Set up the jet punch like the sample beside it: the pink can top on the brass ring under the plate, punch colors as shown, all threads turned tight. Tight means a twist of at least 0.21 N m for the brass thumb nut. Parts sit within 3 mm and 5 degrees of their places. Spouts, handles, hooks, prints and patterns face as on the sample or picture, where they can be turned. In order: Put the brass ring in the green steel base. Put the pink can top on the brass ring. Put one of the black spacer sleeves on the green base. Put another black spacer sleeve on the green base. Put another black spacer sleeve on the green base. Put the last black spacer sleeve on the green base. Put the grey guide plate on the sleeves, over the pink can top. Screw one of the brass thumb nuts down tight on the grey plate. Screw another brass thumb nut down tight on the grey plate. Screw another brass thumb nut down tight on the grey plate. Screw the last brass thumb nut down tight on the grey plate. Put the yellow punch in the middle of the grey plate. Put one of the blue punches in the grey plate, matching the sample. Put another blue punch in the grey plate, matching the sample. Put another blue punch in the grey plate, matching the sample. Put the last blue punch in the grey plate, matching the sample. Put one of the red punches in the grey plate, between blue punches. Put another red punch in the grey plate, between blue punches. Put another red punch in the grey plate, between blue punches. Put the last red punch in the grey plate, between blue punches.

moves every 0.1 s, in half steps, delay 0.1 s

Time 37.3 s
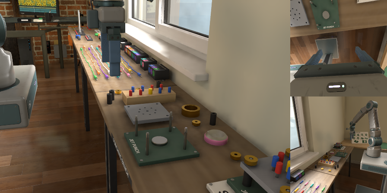C520 R480542407500600501526501404110e411435433

hold
B495500500
B483500500
B472500500
B470500499
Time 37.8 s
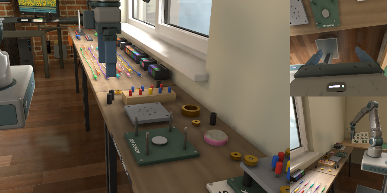C520 R476542406499600501526501404110e409435433

B480500499
hold
hold
hold
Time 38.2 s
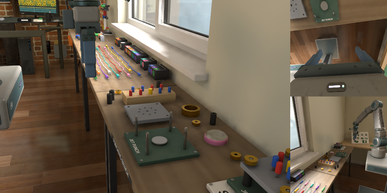C520 R469542404500600501526501404110e400435430

hold
hold
hold
R515510519
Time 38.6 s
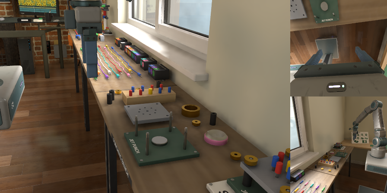C520 R469542404500600501526501404110e400435430

R530522537
R548536556
R556542568498498500474
R561544575
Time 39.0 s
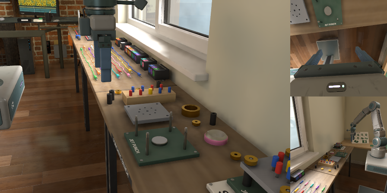C520 R478548415499600500527500404093e409438430

R563544577
R563546577
R563546575502500498500
R563544575
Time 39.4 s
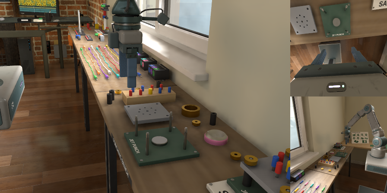C520 R490557429499600500527500404084e419442430

R561544575
R561544577
R561546577500498498500
R561546575
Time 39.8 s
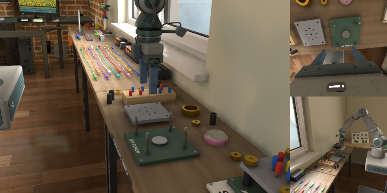C520 R503567445500600500527500404084e434450435

R561544575
R563544575
R563546577500498500500
R563546575
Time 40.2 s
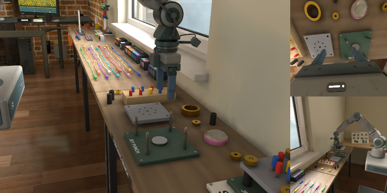C520 R518578463500600500528500404084e450465445

R561544575
R561544575
R561546575
R559546574
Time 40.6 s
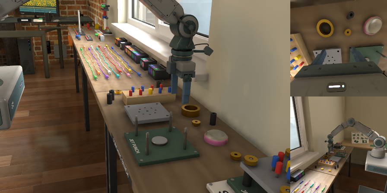C520 R530586477499600500529500404084e458477452

R556544570
R544538556500498498500
R530532537
R518516517
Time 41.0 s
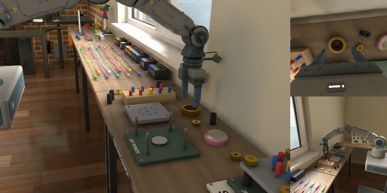C520 R540595491499600500530500405084e466496462

R505506505
hold
hold
hold
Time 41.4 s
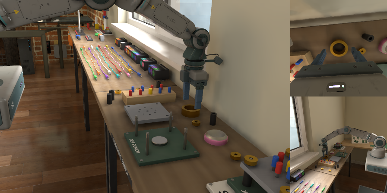C520 R541597492500600500530500405084e467500464

hold
R500530500
R500558498
R500552498
R500520498
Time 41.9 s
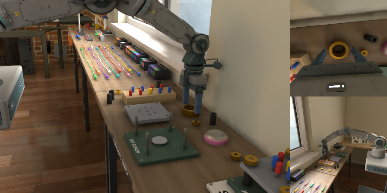C520 R541605492500600500530500405084e468506465

R500502500
hold
R500500500500500500460
R500500500500500500460
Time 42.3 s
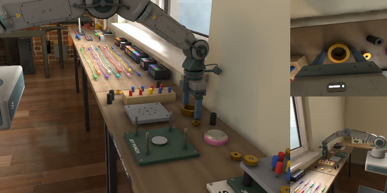C520 R541606492500600500530500405084e468506465

R500500500500500500460
R500500500500500500490
R500496500500500500490
R499480496500500500490
R496460489
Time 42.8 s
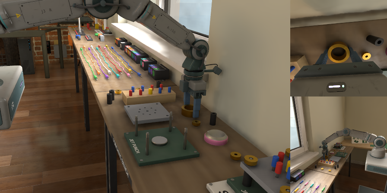C520 R541606492500600500530500405066e468506465

R486442471e489440470
R475436453
R464438433
R456444422
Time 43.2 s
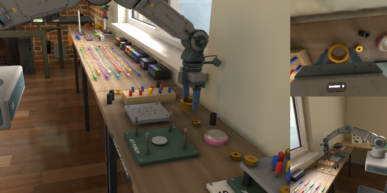C520 R538594484500600500530500405066e464489457

R455448416
R455448416
R455452416
R453460414
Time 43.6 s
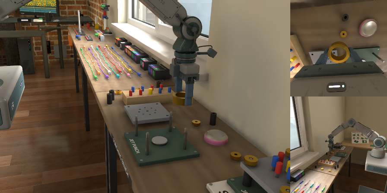C520 R528583467500600500530500404066e456473445

R452476409
R452492409
R456514418
R461536427
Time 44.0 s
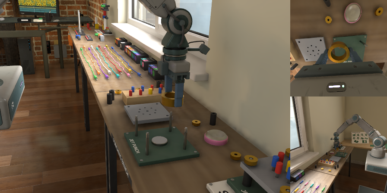C520 R519579450500600500530500405066e450466437

R469562440
R477576454
R484570471
R490552484
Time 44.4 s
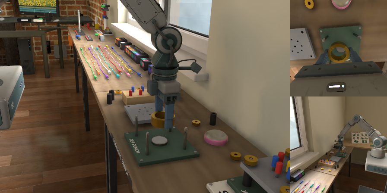C520 R512591437500600500530500404066e451469430

R495526493
hold
hold
hold
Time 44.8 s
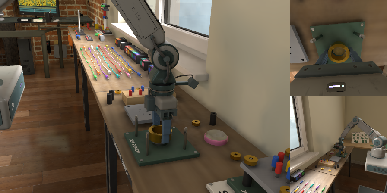C520 R511599435500600500530500404066e454472429

hold
R500502498
R498506498
R498512498
R498514498
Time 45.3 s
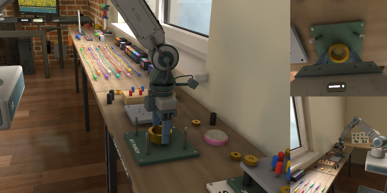C520 R511600434500600500530500404066e454473429

R500512500
R500508500
R500504500
hold
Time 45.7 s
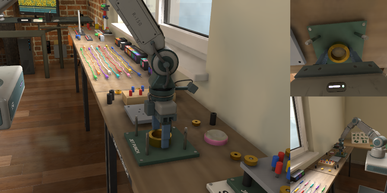C520 R511602434500600500530500404066e455475429

hold
R500500500500500500514
hold
hold
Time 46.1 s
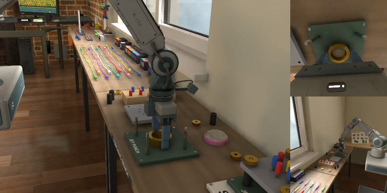C520 R511602434500600500530500404080e455475429

hold
R500490500
R500472500
R506450503
R517436505
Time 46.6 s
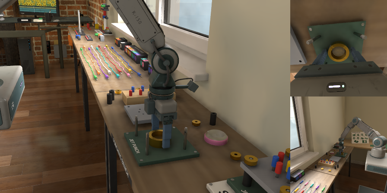C520 R511599434500600500530500404080e453472429

R537434508
R557444513
R574464518500500500508
R586488522e537552508
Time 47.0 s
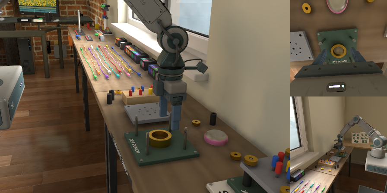C520 R520586436500600500530500404080e454471431

R588512520
R588530520
R586540522
R584544521
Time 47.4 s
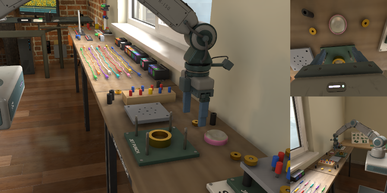C520 R539589441500600500530500404088e464489434

R572540516
R555534513
R533522507
R514510504
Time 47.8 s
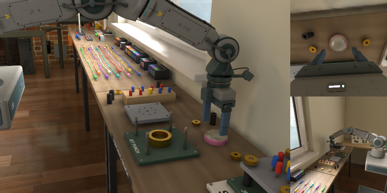C520 R553597444500600500530500405088e470509439

hold
R500500498
hold
hold
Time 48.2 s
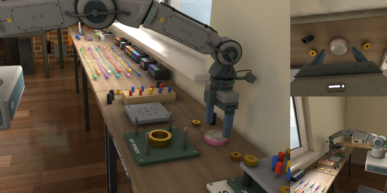C520 R553598444500600500530500405088e470510439

R500528500500502500500
R500552500
R502546502
R502520500
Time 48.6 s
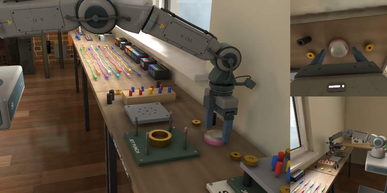C520 R553604444500600500529500404088e471514440

R500504500
hold
hold
R500498500500500500497
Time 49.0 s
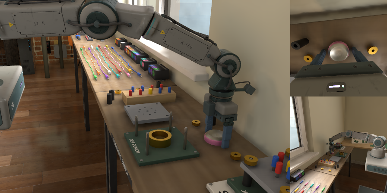C520 R554606444500600500529500404088e471516440

hold
hold
hold
R500500500500500500497
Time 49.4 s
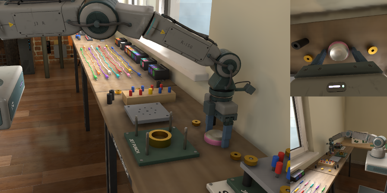C520 R554606444500600500529500404085e471516440

hold
R500500500500500500497
hold
R500500500500500500497
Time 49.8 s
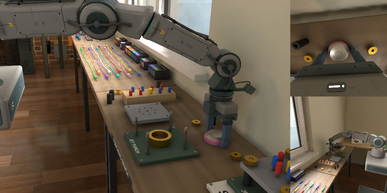C520 R554606444500600500529500404079e471516440

hold
R498500500500500500497
hold
R500500500500500500497
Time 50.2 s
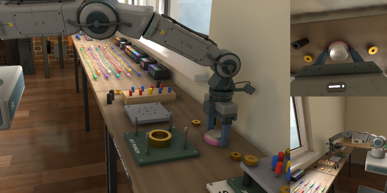C520 R553606444500600500529500404073e471516440

hold
R500500500500500500497
hold
R500496500500500500497
R496480499500500500497
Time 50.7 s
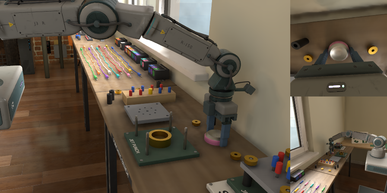C520 R554606444500600500529500404070e471516440

R488460498
R469440491500500500497
R448432486
R430430483
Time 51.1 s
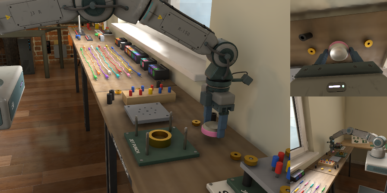C520 R547595443500600500529500404070e468499437

R418436481
R412444480
R410454480
R408480479
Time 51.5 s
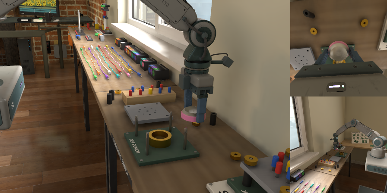C520 R532584439501600500529500404070e459480433

R408508477
R422538481
R440554484
R465556492e506512487
